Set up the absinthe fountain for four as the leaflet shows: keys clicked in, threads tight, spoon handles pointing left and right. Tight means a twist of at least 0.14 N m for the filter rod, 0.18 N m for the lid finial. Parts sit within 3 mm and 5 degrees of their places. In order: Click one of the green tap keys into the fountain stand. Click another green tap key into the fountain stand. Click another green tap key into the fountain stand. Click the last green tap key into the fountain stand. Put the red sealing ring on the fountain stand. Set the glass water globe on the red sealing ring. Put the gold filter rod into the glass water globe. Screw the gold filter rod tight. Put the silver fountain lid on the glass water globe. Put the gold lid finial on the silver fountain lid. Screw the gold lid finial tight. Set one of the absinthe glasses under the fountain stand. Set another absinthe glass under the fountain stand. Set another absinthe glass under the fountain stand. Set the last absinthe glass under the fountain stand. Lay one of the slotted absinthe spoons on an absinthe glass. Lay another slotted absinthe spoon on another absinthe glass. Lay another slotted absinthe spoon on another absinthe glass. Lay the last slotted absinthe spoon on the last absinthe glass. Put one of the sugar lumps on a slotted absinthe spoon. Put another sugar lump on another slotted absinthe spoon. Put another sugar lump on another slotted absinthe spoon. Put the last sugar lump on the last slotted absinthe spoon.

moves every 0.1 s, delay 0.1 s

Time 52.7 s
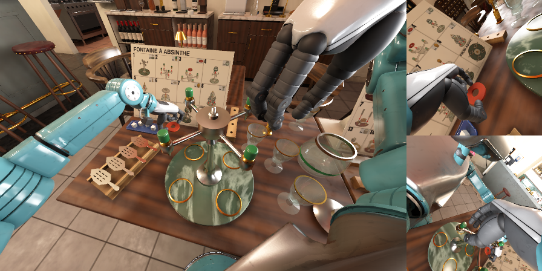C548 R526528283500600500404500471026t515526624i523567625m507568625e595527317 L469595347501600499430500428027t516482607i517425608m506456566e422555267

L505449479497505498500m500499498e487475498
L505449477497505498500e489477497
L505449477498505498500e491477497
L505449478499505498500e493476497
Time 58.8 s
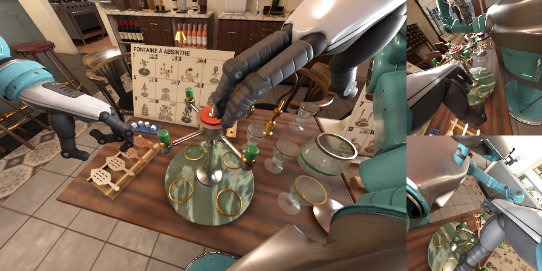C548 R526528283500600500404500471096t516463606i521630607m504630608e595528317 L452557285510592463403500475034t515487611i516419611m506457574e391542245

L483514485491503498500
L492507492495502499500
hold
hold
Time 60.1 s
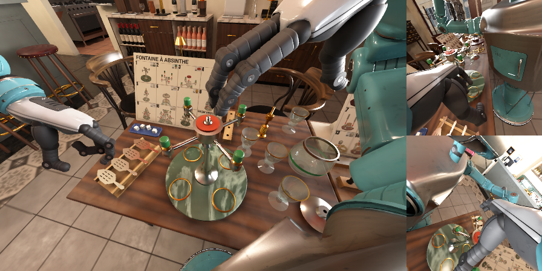C548 R524526287500600501404500471096t516463606i521630607m504630608e589531322 L444560283510588454402500478034t515487611i516419611m506457574e390553246

R500480500e499483495 L500480500e509482498
R500478500e498482496 L500478500e510481499
R500478501e499482495 L500479500e510481499
R500478500e499481495 L500478500e510480499
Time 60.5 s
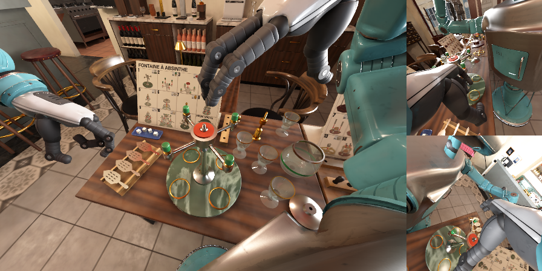C548 R522526291500600501404500471096t516463606i521630607m504630608e586532324 L442560287510588454402500478034t515487611i516419611m506457574e392555249

R500478500e499481495 L500479501e510480499
R499478501e499481495 L500478501e510480499
R499479501e499482496 L500479501e510481499
R499481501e499484496 L500481500e510482499
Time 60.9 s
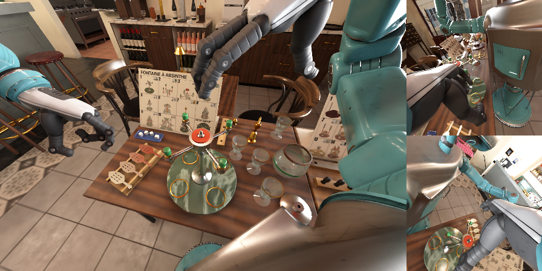C548 R520527295500600501404500471096t516463606i521630607m504630608e583532326 L440561291510588454402500478034t515487611i516419611m506457574e395555252

R499484501499500500500e501486495 L500485501499500500500e509483498
R500491501e501492497 L500492501e506488498
R500497502 Le502495499
hold
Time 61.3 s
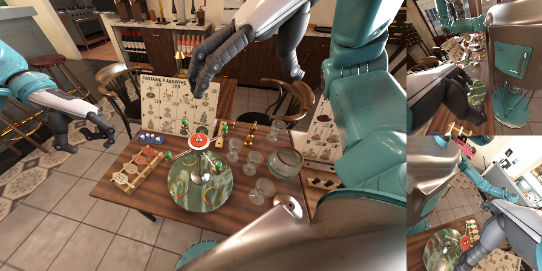C548 R518529299500600500404500471096t516463606i521630607m504630608e582535327 L438563294510588453402499478034t515487611i516419611m506457574e396557255

hold
R500499499
hold
R500503503t499504505i500495504m500496504
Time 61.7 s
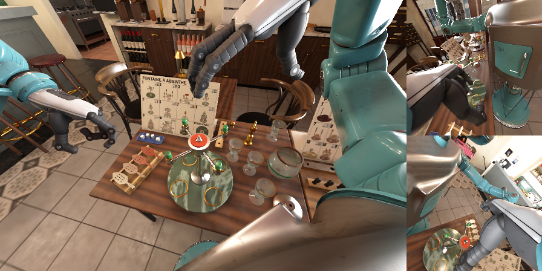C548 R518529299500600500404500471096t516463606i521630607m504630608e581535327 L438563294510588453402499479034t515487611i516419611m506457574e397557255

R501509512t499510509i500490508m500490508 L499500500
R503517522t500512509i500488510m500488510
R507526532t500510507i500489509m500488509
R513532536501500500500t500507505i500495504m500495504
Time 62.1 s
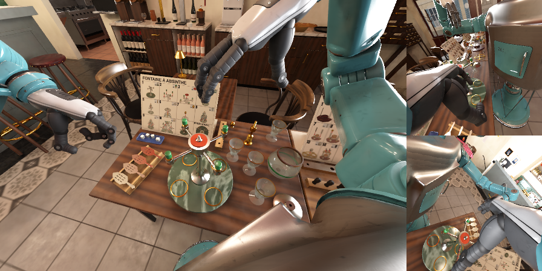C548 R519534306500600500404500470096t515473614i521620616m504620617e584539327 L438563294510588453402499478034t515487611i516419611m506457574e396557255

R519535535501499500500i500496502m500496502
R525535532500498500500t500500501i500496502
R531535527499497499500t500501500i500491504m500494502
R536534522499496499500t500497497i501500500m500500501
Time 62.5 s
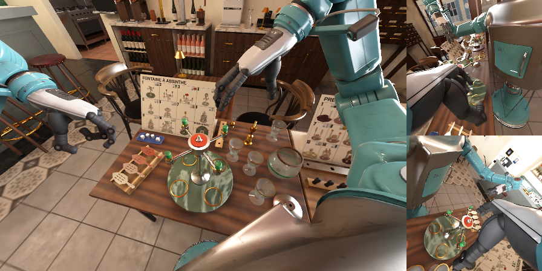C548 R527550320500600499405499469096t515478619i521613620m504614620e597550319 L438563294510588453402499478034t515487611i516419611m506457574e396557255

R539533516499496499500t500501500m500501500
R540532511499497499500t501501500i500504498e545468454
R537530506t503502501e541439450
R534528504t501501500e526436455
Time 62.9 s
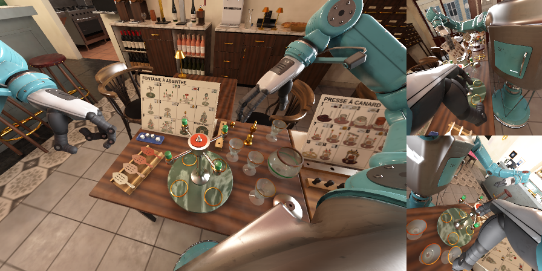C548 R544564326501600497407499464096t516479618i521614620m504614621e614546303 L438563294510588453402499478034t515487611i516419611m506457574e396557255

R537530503t499500500
R540534502501501500500
R542535500501502500500
R542535498501502500500
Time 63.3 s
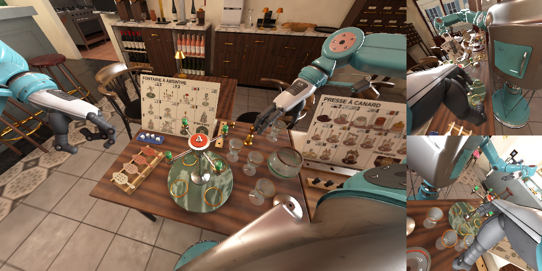C548 R560578328500600497406499465096t516480618i521614620m504614621e622524286 L438564294510588453402499478034t515487611i516419611m506457574e396557255

R540536497501502500500
R538538496501502500500
R537540496502502499500
R533540497502502499500
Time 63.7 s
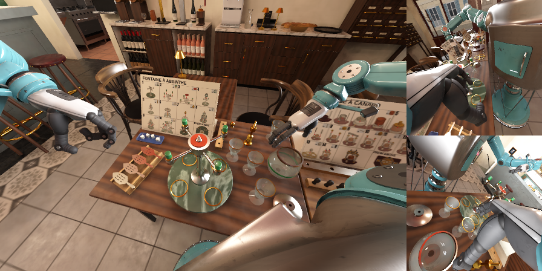C548 R577594327499600499405499469096t515480618i521614620m504614621e624520279 L438564294510588453402499478034t515487611i516419611m506457574e396557255

R524535497
R514527498500501500500
R506516499
hold
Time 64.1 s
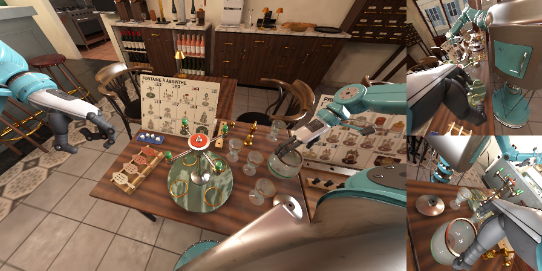C548 R586607326499600500404499471096t515480618i521614620m504614621e625522279 L438563294510588453402499478034t515487611i516419611m506457574e396557255

hold
hold
R501507500
R503515501500500499500t500502501i500497502m500497502
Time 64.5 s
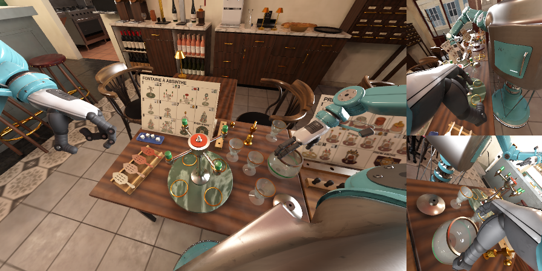C548 R586608326500600500404500470096t515480618i521614620m504614621e625523279 L438563294510588453402499478034t515487611i516419611m506457574e396557255

R502518501t500504502i500495503m500495503
R501516500i500495503m500495503
R500510500t500504503i500494503m500495503
R500503500t500503502i500494503m500495502
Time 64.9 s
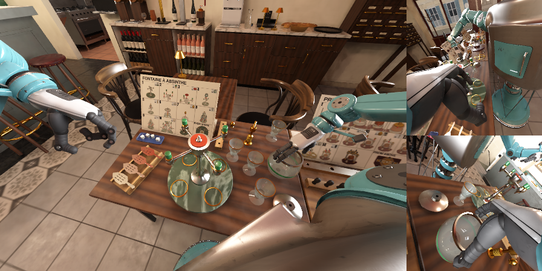C548 R587615326500600500404500470096t515483620i521610622m504610623e625525282 L438563294510588453402499478034t515487611i516419611m506457574e396557255

Rt500504502m500494501
Rt500506502i500496501m500494500
Ri500497501m500495500
Ri500494500m500495500
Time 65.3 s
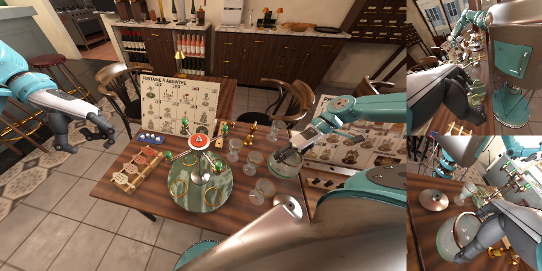C548 R587615326500600500404500470096t515488623i521602625m504602625e625526282 L438563294510588453402499479034t515487611i516419611m506457574e396557255

Rt500502501i500494500m500495500
Rt500505501m500499500
Rt500508501i500502500m500501500
Rt500506502i500496501m500497501
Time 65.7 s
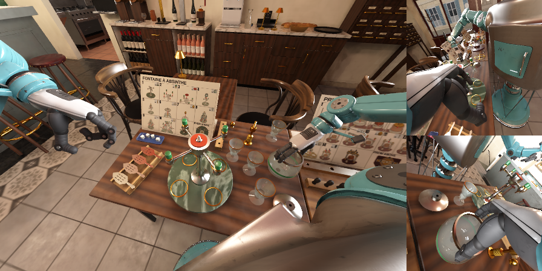C548 R587615326500600500404500470092t515492624i521598625m504600625e625526282 L438563294510588453402499478034t515487611i516419611m506457574e396557255

Rt500511503i500488502m500492501
Rt500519503i500482502m500489500
Rt500523503
hold
R500499500t501522503
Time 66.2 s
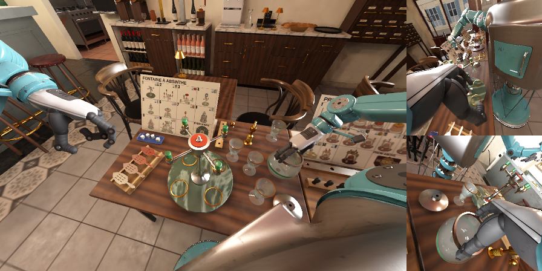C548 R587615326501600500404500470089t515494625i521597626m504598625e625526282 L438563294510588453402499479034t515487611i516419611m506457574e396557255

R500490500m500491500
R499477500
R494462500500498500500
R488452499499496500500
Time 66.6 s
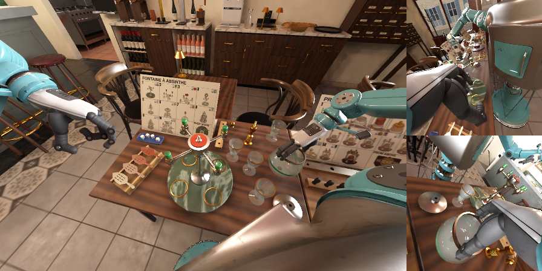C548 R586609326501600500405501470089t515494625i521596626m504598625e625524280 L438563294510588453402499478034t515487611i516419611m506457574e396557255

R481449499497494499500e497487496 L500500500
R474451499496493498500
R467454499495492497500
R463457498495491497500
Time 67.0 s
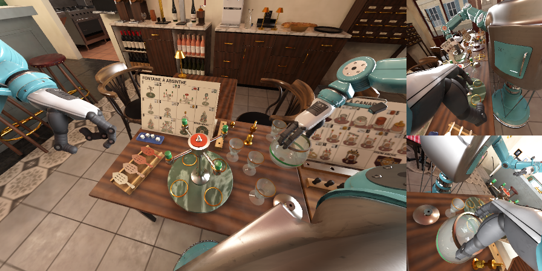C548 R577588325503600496408502461089t516494625i521596626m504598625e624518278 L438563294510588453402499479034t515487611i516419611m506457574e396557255

R460460497495491497500
R458463497495491497500
R460468497495492498500
R465472497495494499500e476570550
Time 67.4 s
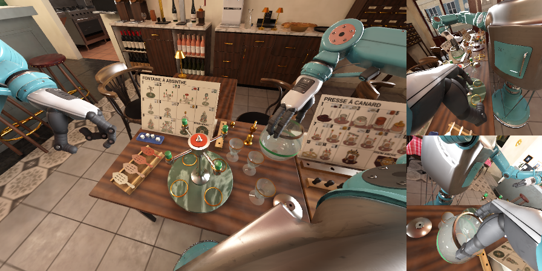C548 R561571323510599490414503449089t515494625i521596626m504598625e622526289 L438563294510588453402499479034t515487611i516419611m506457574e397557255

R466473496495495498500e461567553
R460470494495495497500e451541552
R454469492495495498500e452510545
R453469488496497499500e459493535
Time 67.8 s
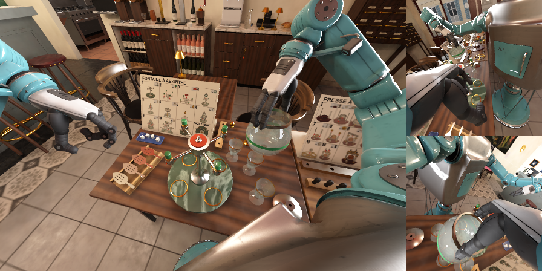C548 R547561321513598485418502443089t515494625i521596626m504598625e606551311 L438564294510588453402499479034t515487611i516419611m506457574e396557255

R454470486497499501500e462491528
R454472485499501503500
R452475487501501505500
R450478492505498507500
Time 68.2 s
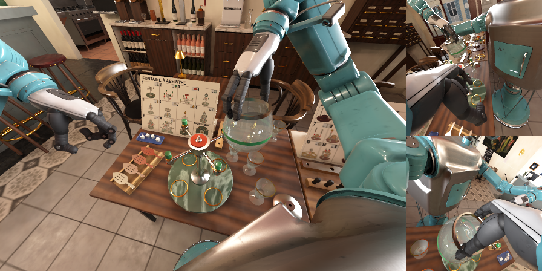C548 R525548315513598482419500441089t515494625i521596626m504598625e589548324 L438563294510588453402499479034t515487611i516419611m506457574e396557255

R450481497508493508500e457485516
R451486502510489508500e460480512
R457493505510489507500e465485508
R470504505508491505500e477497504
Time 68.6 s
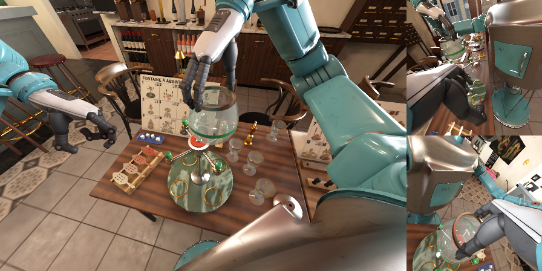C548 R503541315504600494427499432089t515494625i521596626m504598625e570542331 L438563294510588453402499479034t515487611i516419611m506457574e397557255

R484510504505494503500
R495507502502497502500
R499501501
hold
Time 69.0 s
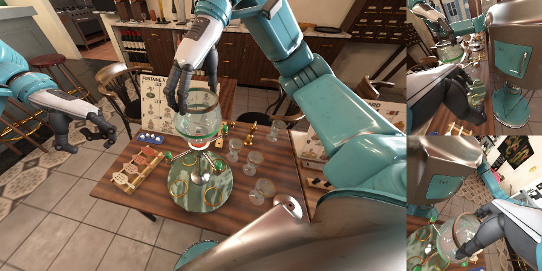C548 R497544316501600500432501427089t516494625i521596626m504598625e563542332 L438564294510588453402499479034t515487611i516419611m506457574e396557255

hold
R500507499499500500500
R501514499499500499500
R501515499
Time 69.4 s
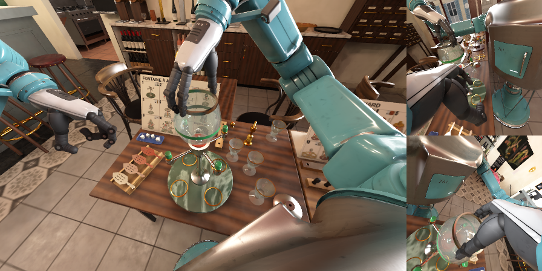C548 R497546316501600500432500427089t516494625i521596626m504598625e564542332 L438564294510588453402499478034t515487611i516419611m506457574e397557255

R500511500
R500506500t500521502i499484501
hold
hold
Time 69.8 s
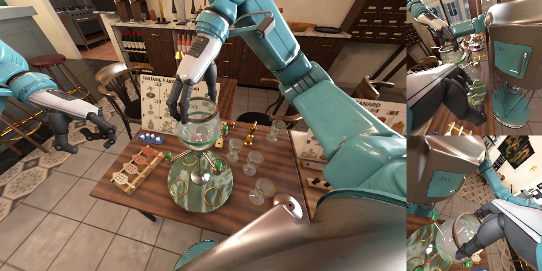C548 R497550316501600500432501427088t515494625i521596626m504598625e565546332 L438564294510588453402499478034t515487611i516419611m506457574e397557255

hold
R500501500500501500500t500516502i500489501m500494500
R500502500t500505501i500496500m500498500
R500501500500501500500t500499500i500501500m500501500
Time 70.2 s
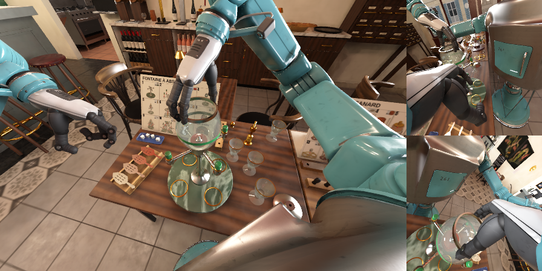C548 R497550316501600499431500427089t515493624i521596626m504598625e565546332 L438564294510588453402499478034t515487611i516419611m506457574e397557255

Rt500499500i500501500m500501500
Rt500499500i500502500m500502500
Rt500499500i500502501m500503500
Rt500496499i500505500m500507500
R500499500t500490495i500510497m500510498
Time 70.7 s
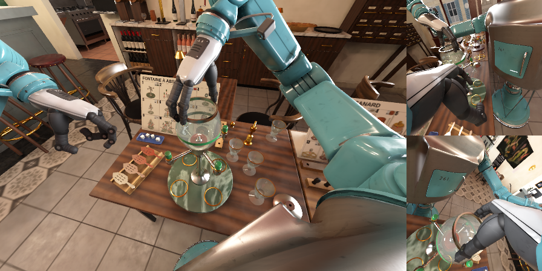C548 R497550316501600499431500428095t515490624i521599626m504600625e566546332 L438564294510588453402499478034t515487611i516419611m506457574e396557255

R500493500t500491496
R500487500500499500500t500497498i500506497
R500485500
R500487500
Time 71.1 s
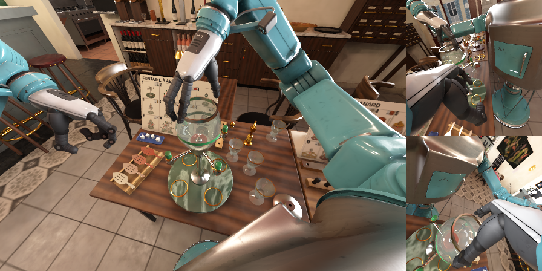C548 R497548316501600499432500427096t516482620i521606624m504610623e564544332 L438564294510588453402499479034t515487611i516419611m506457574e396557255

R500492500
hold
hold
hold
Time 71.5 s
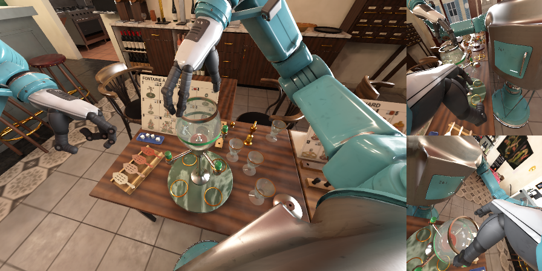C548 R497544316501600499432500427096t516484621i521606624m504610623e563542332 L438564294510588453402499479034t515487611i516419611m506457574e397557255

Ri501505498
Rt500501501i501503499m500499500
Rt500502502i502501500m501498501
Rt500504502i502499500m502497501
Ri502498501m502497502
hold
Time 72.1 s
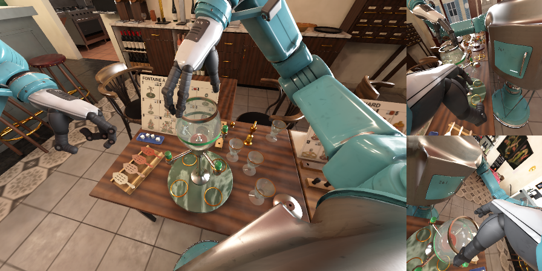C548 R497544316501600499432500427096t516485622i523607624m505609624e563542332 L438564294510588453402499478034t515487611i516419611m506457574e397557255

hold
hold
hold
R508496506499499500500t500511502i500495501m500494500e510493499
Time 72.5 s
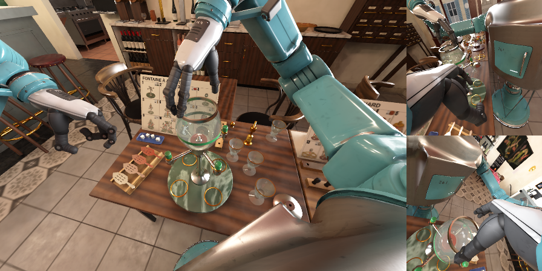C548 R497544316501600499432500427096t516488623i524606624m506607625e563542332 L438564294510588453402499478034t515487611i516419611m506457574e397557255

R518493513t500517502i500489501m500489500e520488497
R529491522499500500500t499516501i500488501m500488500e523490496
R537492527498499500500t499511500i500489500m500488500e529491493
R541498530498498500500t500510500i500489500m500488500e530493492
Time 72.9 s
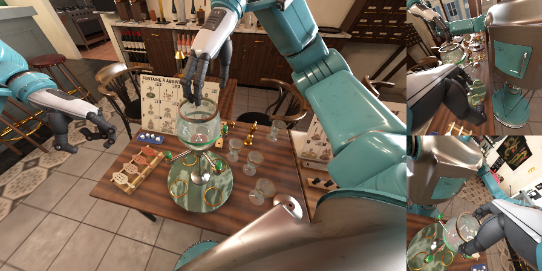C548 R506541323501600498432499426075t515504625i524594626m506595625e570539331 L438563294510588453402499478034t515487611i516419611m506457574e396557255

R542504531498498501500t500512500i500489500m500488500e531494490
R541512530498498500500t500510500i500489500m500488500e527499490
R539518528499497500500t500503500i500490500m500490500e524501490
R536525526500496500500t500502500i500495500m500495500e519505492
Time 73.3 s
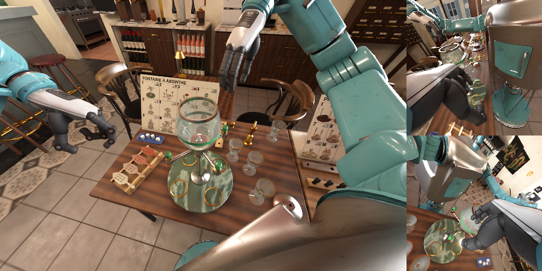C548 R523544336500600494435496424049t515516625i524580626m506580626e582537327 L438563294510588453402499478034t515487611i516419611m506457574e396557255

R533530525500495500500t500499500i500499500m500499500e516506493
R531534524500495499500t500507499i500497499m500497499e514505493
R529536523501496499500t500501500i500499500m500499500e512505493
R527537523502495500500t500504499i500497499m500497499e509502495
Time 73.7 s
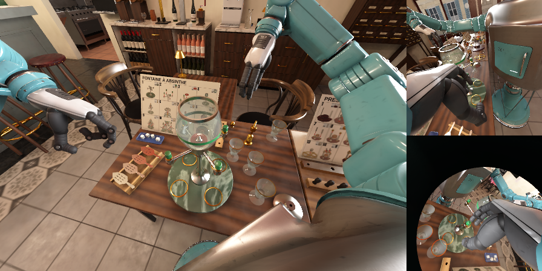C548 R538557346500600494440495420041t515519624i524575625m506576625e590539323 L438563294510588453402499478034t515487611i516419611m506457574e397557255

R526538523502495500500t500499500i500501500m501500500e506503496
R525539523502495500500e502506499
R524540521502495500500
R523541520503496500500m500501500
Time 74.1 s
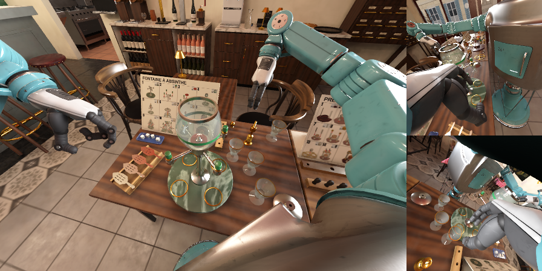C548 R549574356500600495446496416041t515519624i524575625m507575625e593541322 L438563294510588453402499478034t515487611i516419611m506457574e397557255

R522542520503496499500
R520543519502496499500
R517542516502496500500
R511535510502497500500
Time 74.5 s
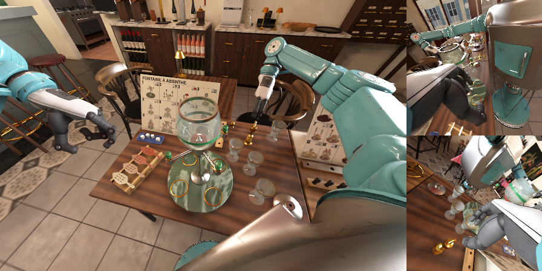C548 R558592364500600498451498413042t515519624i524576625m507576625e590546323 L438563294510588453402499478034t515487611i516419611m506457574e397557255

R506525505
R502512502501499499500
R500504501
hold
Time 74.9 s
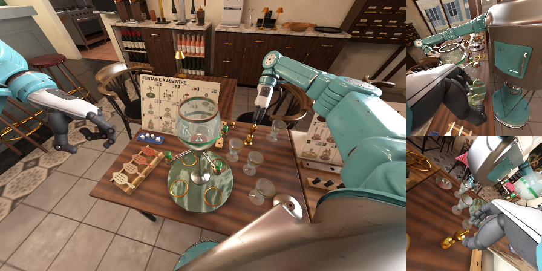C548 R560601367500600499453500412042t515519624i524576625m507576625e588550324 L438563294510588453402499478034t515487611i516419611m506457574e396557255

hold
R499508500500500501500
R499517499
R499524499
